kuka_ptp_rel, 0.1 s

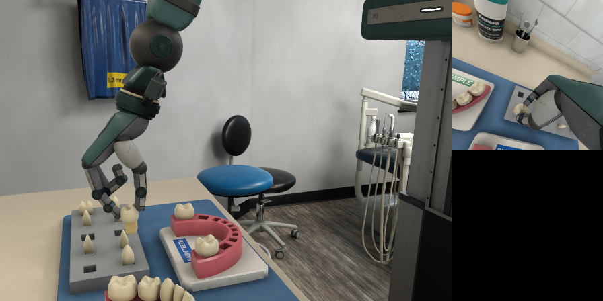R joints -2 65 91 3 21, 615 47 1023, -26 21 -94, 92 -25 -31, 9, tips 15 29 124, 15 62 125, 7 45 63. Torso joints 971. Base. Camera 660 630 1248, -31 -92 -24, -95 32 1

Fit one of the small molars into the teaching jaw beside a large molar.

PTP_REL {A1 -0.08, A2 -1.44, A3 3.69, A4 -2.25, A5 3.90}
GRIP(0.0)
